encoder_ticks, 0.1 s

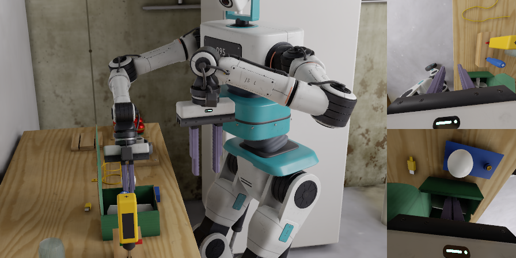R joints 75 16 -95 84 -104 60 2, 494 41 49, 12 31 -94, -93 37 0, 2. L joints 78 65 -61 108 91 -109 -63, 420 340 248, 0 0 -100, 97 -26 0, 40. Torso joints 327. Base. Camera 1025 1291 744, -49 -81 -33, -86 52 -1
2904,2233,966,3005,867,2729,2066,2,2938,2788,1349,3275,3083,813,1327,40,327,0,0,2048

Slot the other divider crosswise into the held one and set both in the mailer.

2904,2232,964,3011,855,2730,2096,16,2938,2789,1350,3276,3083,813,1327,40,327,0,0,2048
